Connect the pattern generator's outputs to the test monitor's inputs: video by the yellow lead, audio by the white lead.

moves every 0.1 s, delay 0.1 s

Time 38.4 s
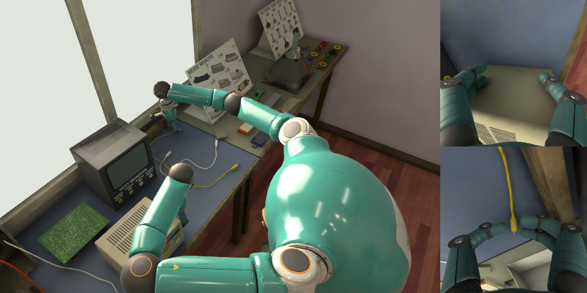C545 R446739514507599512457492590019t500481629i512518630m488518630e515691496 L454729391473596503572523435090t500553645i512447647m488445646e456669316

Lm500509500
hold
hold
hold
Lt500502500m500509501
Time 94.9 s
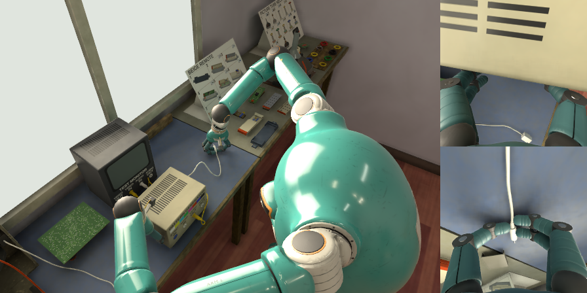C545 R495744482490599510403492478005t500486630i512506631m488510631e555649511 L437729377499596527587514453090t500554645i512447646m488447647e466661293

Ri500495500
Rt500501500i500497500
Rt500507496i500497497m500495497
R500500500t500512493i500493495m500490495
R500496500t500515491i500490493m500487493
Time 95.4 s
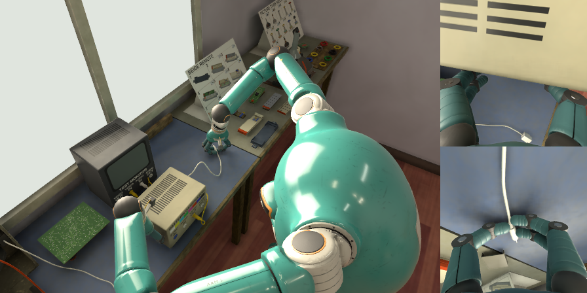C545 R495745482490599510403492478002t500487629i512503630m488510631e555649511 L437729377499596527587514453090t500554645i512447646m488447647e466661293

R500491499
R503486492t500514491
R507483483499499499500t500514491
R512484469499500497500i500490493
R515487458498500496500
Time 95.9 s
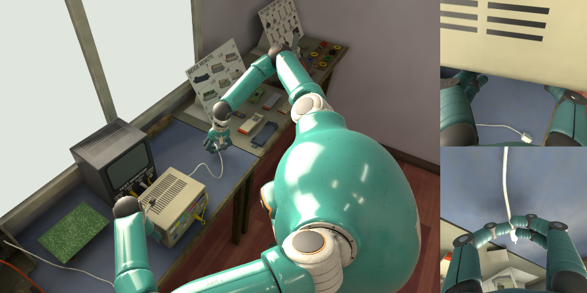C545 R498737474492599509403494478001t500488629i512503630m488509631e555647511 L437729377499596527587514453090t500554645i512447646m488447647e466661293

R516493452498500495500
R515499449499499495500
R511502447499496496500e464524489
R507501447499493497500e459524484
R504500448500488499500e457524480
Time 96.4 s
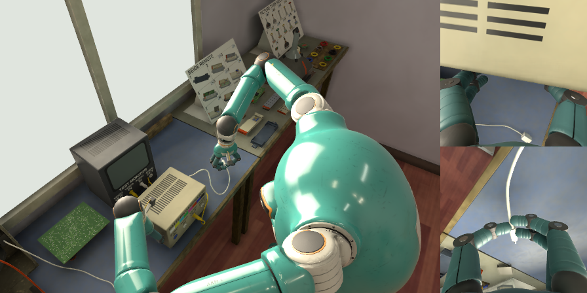C545 R505736447499600507404501473001t500488629i512503630m488509631e539657506 L437729377499596527587514453090t500554645i512447646m488447647e466661293

R502499451500484501500
R499496455500483503500
R498495459500482504500
R497494461499482505500
R496493462499482504500
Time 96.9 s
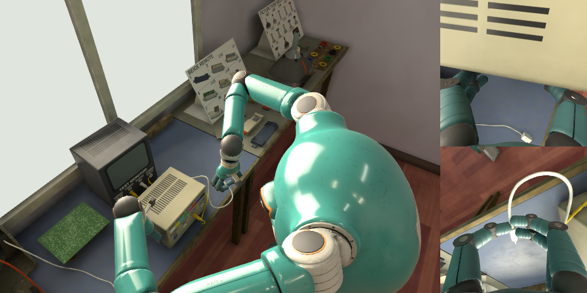C545 R505734423491599506418496443001t500488629i512503630m488509631e519667493 L437729377499596527587514453090t500554645i512447646m488447647e466661293

R492491460499482504500
R488492459499483503500e468501466
R484496460499485502500
R481500465499488501500
R483503477500493500500
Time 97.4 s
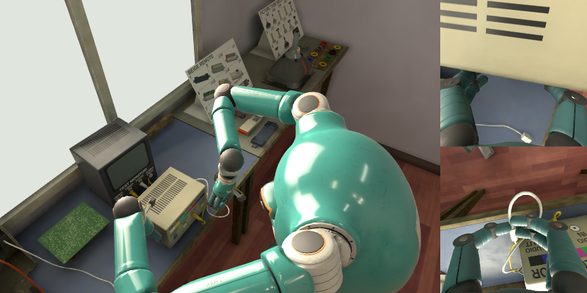C545 R497731402485599501438491422001t500488629i512503630m488509631e503669476 L437729377499596527587514453090t500554645i512447646m488447647e466662293

R487505489500497500500
R493504496
hold
hold
hold
R499499502499502500500
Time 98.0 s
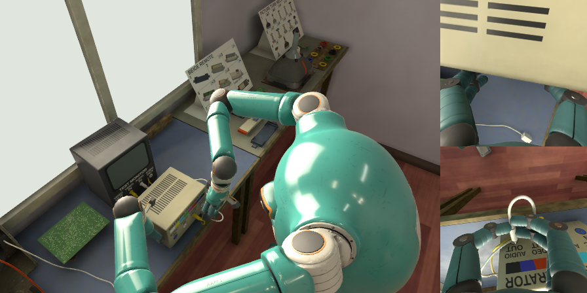C545 R494733399485599500440491420001t500488629i512503630m488509631e502670473 L437729377499596527587514453090t500554645i512447646m488447647e466662293

R497499502499504499500
R497499502499505498500
R497500502499505498500
R498502503
R500504502500501500500
